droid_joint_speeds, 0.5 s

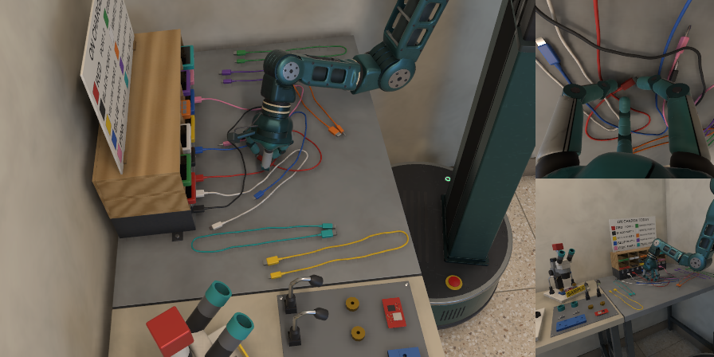R joints -28 12 104 25 -92 118, 437 206 18, 19 -12 -97, 2 -99 13, 31, tips 0 -22 151, 25 15 152, -17 10 152. Torso joints 620. Base. Camera 245 1081 1058, 13 -61 -78, -99 -14 -6

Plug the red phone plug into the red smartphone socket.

[0.19, 0.20, -0.29, 0.39, -0.20, 0.05, 0.79, 0.000, 0.005, 0.001, 0.000, 0.000, 0.000, 0.000, 0.000, 0.000, 0.000, 0.000, 0.000, 0.000]
